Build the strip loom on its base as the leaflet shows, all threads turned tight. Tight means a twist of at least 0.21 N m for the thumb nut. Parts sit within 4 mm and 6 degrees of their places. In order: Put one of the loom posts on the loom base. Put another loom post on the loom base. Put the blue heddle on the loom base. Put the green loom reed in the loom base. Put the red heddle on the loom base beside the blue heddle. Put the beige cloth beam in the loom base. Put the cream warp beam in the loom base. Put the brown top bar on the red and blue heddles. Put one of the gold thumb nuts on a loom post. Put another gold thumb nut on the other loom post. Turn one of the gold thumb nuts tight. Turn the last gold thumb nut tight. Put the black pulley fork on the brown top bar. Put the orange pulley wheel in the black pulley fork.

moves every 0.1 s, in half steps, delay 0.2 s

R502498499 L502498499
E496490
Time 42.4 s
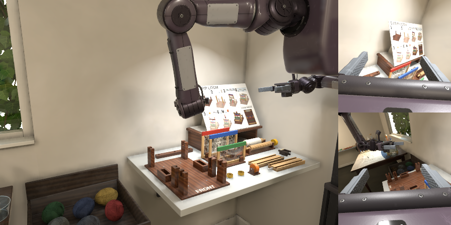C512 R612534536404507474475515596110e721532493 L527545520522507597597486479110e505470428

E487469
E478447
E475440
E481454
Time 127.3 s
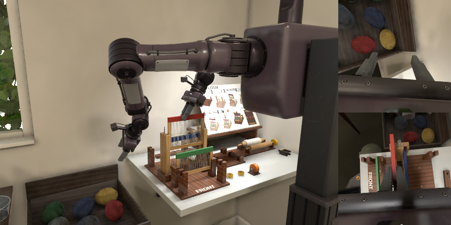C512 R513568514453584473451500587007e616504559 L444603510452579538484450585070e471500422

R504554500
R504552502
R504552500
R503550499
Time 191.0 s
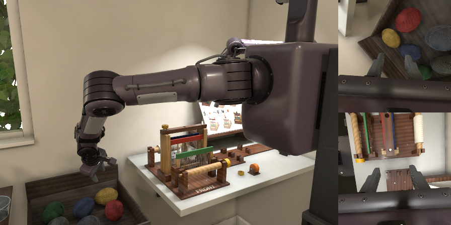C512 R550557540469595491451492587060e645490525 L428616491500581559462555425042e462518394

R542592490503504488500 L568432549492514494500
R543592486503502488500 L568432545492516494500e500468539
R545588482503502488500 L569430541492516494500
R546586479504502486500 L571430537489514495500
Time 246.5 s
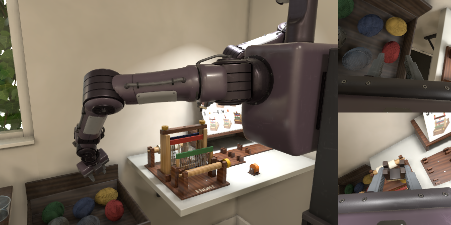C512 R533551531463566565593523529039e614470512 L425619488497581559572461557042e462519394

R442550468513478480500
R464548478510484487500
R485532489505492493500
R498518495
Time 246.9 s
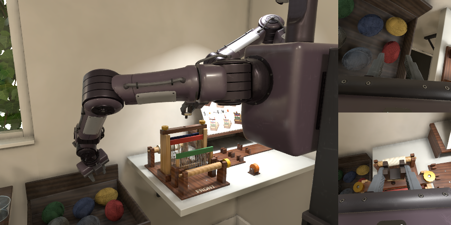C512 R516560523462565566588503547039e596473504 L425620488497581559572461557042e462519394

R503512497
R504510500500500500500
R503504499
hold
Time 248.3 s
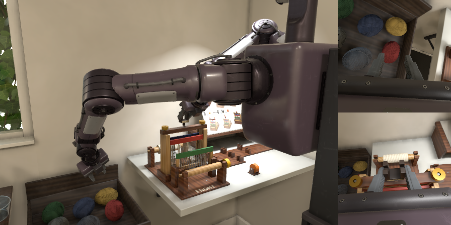C512 R515565522462565566587500549039e594475504 L425619488497581559572461557042e462519394

R507506494
R503506497
R503506499
R504506500
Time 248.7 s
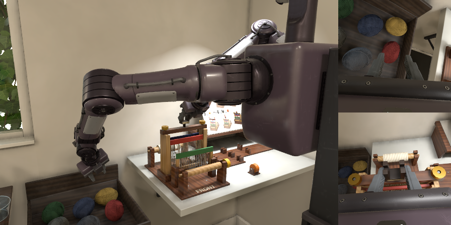C512 R516566521462564567587500549039e593476504 L425619488497581559572461557042e462519394

hold
hold
hold
hold
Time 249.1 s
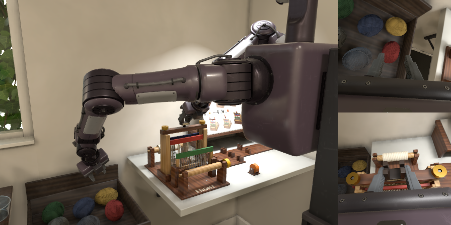C512 R516567521462564567587500549039e593476504 L425619488497581559572461557042e462519394

R503504499
R503510499
R503512499
R503512499
hold
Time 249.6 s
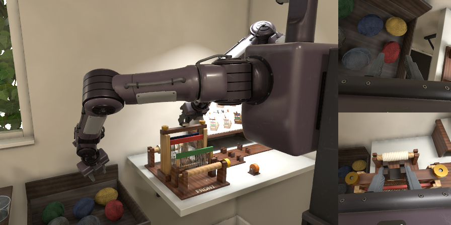C512 R516569521462564567587500549039e592478504 L425619488497581559572461557042e462519394

hold
R503502499500500500523
hold
hold
hold
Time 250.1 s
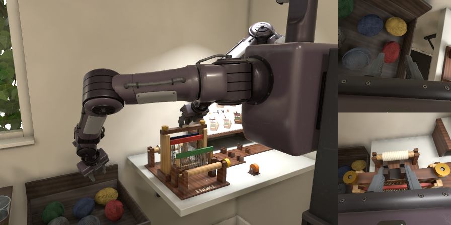C512 R516570521462564567587500549039e591478504 L425619488497580559572461557042e462519394

hold
hold
R506494496
R514482482
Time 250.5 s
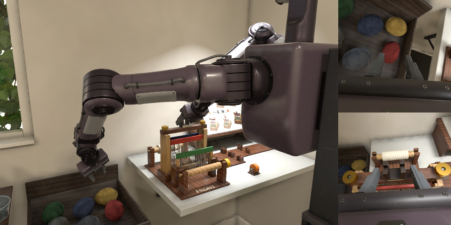C512 R516570521462564567587500549063e591478504 L425619488497581559572461557042e462519394

R521468468
R527456464498498499500e514462482
R534448467497494497500e528442475
R553444477497486492500e563440497
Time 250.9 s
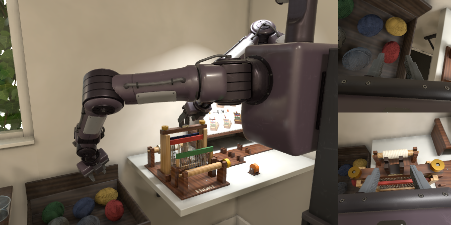C512 R519564516462564566587500550063e593473502 L425619488497581559572461557042e462519394

R574444491496480489500e601452524
R589456506492476488500e630470541
R598470516492472488500e649498554
R599484519492468488500e661522552
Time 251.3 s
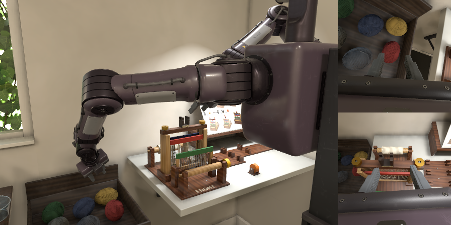C512 R534553513458570558579496562063e615462505 L425619488497580559572461557042e462519394

R597494518494468489500e668538536
R594502519494468489500e667556518
R592508520494466489500e665574502
R587514520495466491500
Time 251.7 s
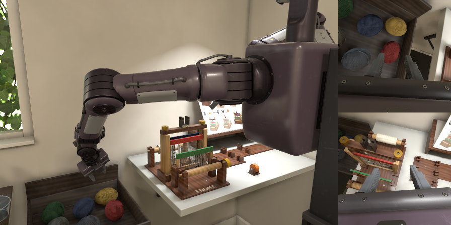C512 R555551518452576543561493579063e652469513 L425619488497581559572461557042e462519394

R585520519495466491500
R583526521494466493500
R579530519495464496500e599622453
R577536518497464497500e575612447
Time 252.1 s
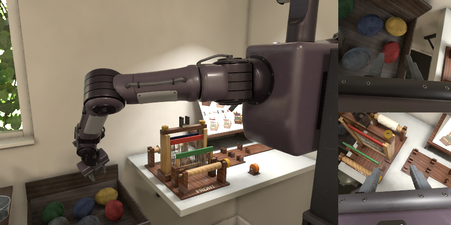C512 R576556523447581524534495594063e684492507 L425619488497581559572461557042e462519394

R575544519497466497500
R569552517497464497500
R566558513496464498500
R560566513497464501500
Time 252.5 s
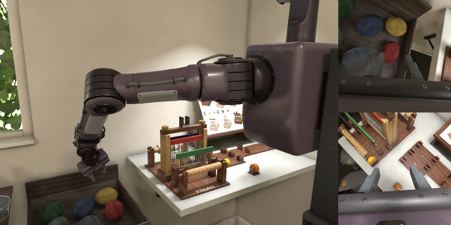C512 R590565526444582509510497599063e699513495 L425619488497581559572461557042e462519394

R554572510497464501500
R547582507497466501500
R539590506498466504500
R528594501498466506500
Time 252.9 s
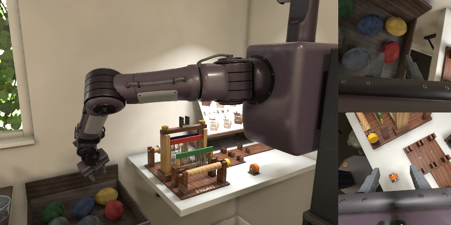C512 R602582529443582491484499599063e701518490 L425619488497581559572461557042e462519394

R519596497498468506500
R511598496499472506500e460488557
R503594493499476506500e456506557
R498574490498482504500e460512548
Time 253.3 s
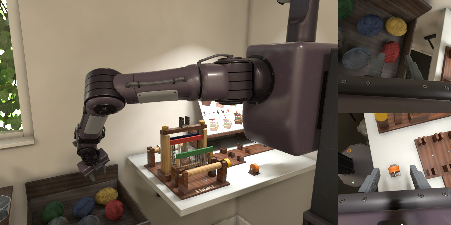C512 R606604529444579475460500592063e695514499 L425619488497581559572461557042e462519394

R496554489498488504500
R496534494
R498520495
R499508497
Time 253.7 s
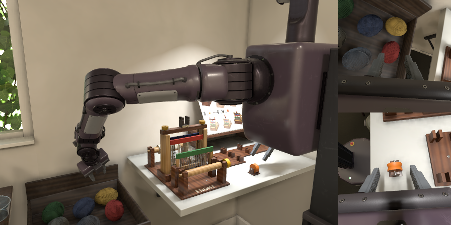C512 R605617527444577468451500587063e689516507 L425619488497581559572461557042e462519394

hold
R501498498
hold
hold
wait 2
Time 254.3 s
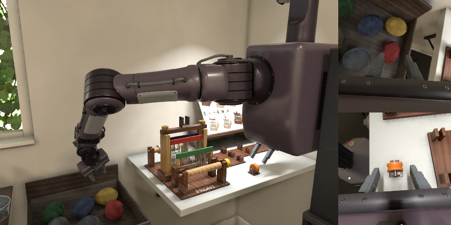C512 R605618527444577469451500587063e688516508 L425619488497581559572461557042e462519394

R498498499
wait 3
R495518491500498500500
R487536486
R484542487
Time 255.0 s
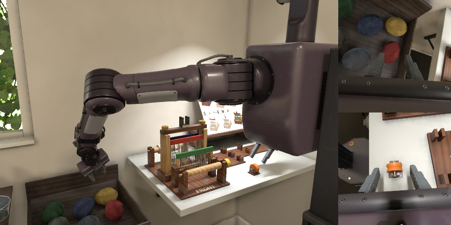C512 R604619527444577469451500587063e687517509 L425619488497581559572461557042e462519394

R486540492
R492532494
R496522494
R498510495
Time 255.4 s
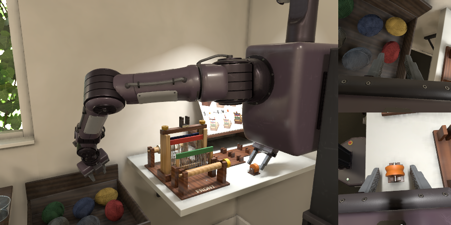C512 R600628525445577468450500587063e682520513 L425619488497581559572461557042e462519394

hold
hold
R503500499500500500492
hold
hold
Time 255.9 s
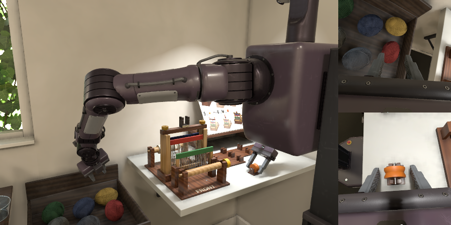C512 R600630524445577468450500587063e681521513 L425619488497581559572461557042e462519394

hold
R501498498500500500492
hold
R501498498500500500492
hold
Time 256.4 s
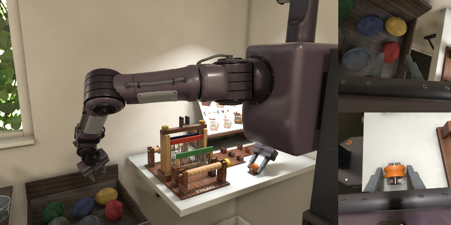C512 R600630524445577468450500587049e681521513 L425619488497581559572461557042e462519394

R503500499500500500492
hold
R501496498500500500492
R501476498
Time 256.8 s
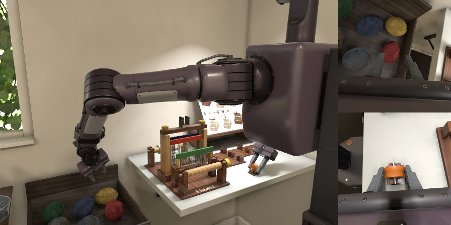C512 R600630524445577468450500587041e681521513 L425619488497581559572461557042e462519394

R501450498
R498424499
R494408498
R488398497 L501498498
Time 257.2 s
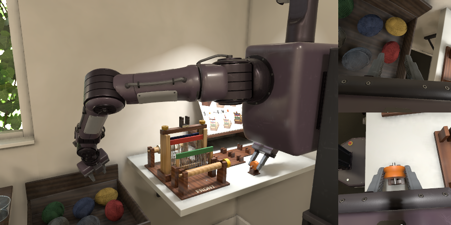C512 R600623524445577468451500587040e686517510 L425619488497581559572461557042e462519394

R481396498
R473396497
R467400496
R456404496
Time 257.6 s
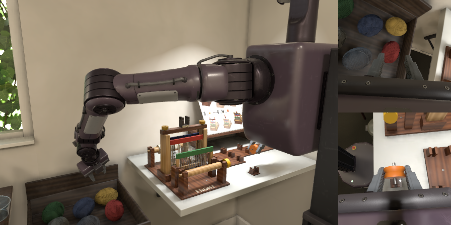C512 R595597524445577469451500587040e691514504 L425619488497581559572461557042e462519394

R448406495e482476523
R440412493e468472530
R433418495e463472536
R426426494e452470540
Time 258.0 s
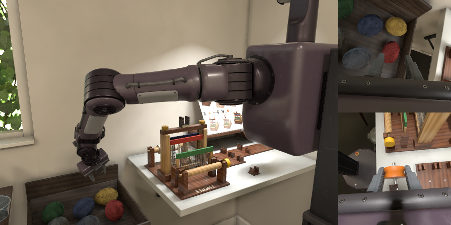C512 R584576523445577468451500587040e688509508 L425619488497581559572461557042e462519394

R420432494e442470543
R413440495501500503500e432468542
R408448495
R405456494
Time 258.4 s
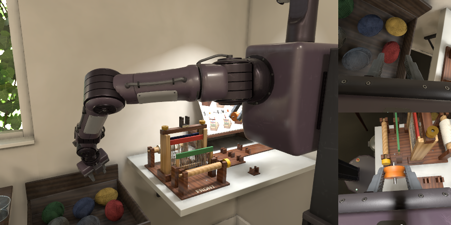C512 R566562522445577468450500587040e676502517 L425619488497581559572461557042e462519394

R403464493
R400470494
R398478493
R398488493
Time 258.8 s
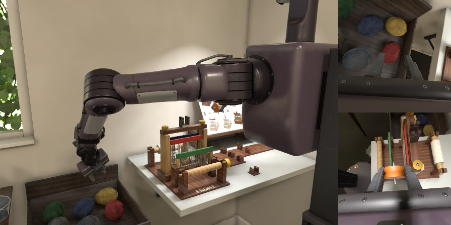C512 R546554521445577468450500587040e657497525 L425619488497581559572461557042e462519394

R400498494
R413512495
R430524496
R460524498
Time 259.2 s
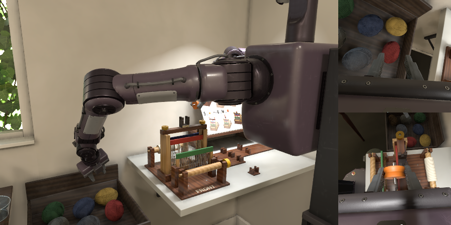C512 R523552520445577468450500587040e635496527 L425619488497581559572461557042e462519394

R487518501
R502514501
R504510500
R504506500
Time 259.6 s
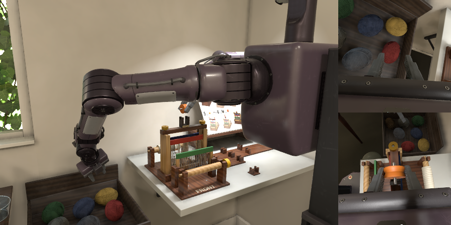C512 R514558520444577468450500587040e629498528 L425619488497581559572461557042e462519394

hold
R503498499
hold
hold
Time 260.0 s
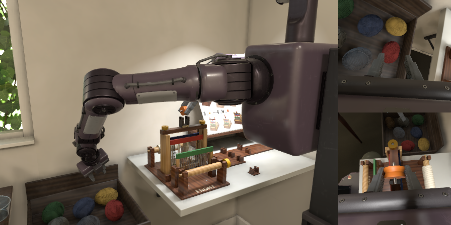C512 R514559520444577468450500587040e629498528 L425619488497581559572461557042e462519394

hold
R504498500
hold
R505498498
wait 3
